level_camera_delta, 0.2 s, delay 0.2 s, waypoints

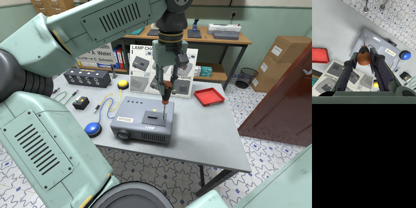R 37 256 347, 0 100 1, -94 0 -35, 31. Base. Head -27 45. Camera 541, 0 71 71, 100 0 0

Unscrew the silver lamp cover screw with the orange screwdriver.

R501503504499388499470 B499500500 E505499
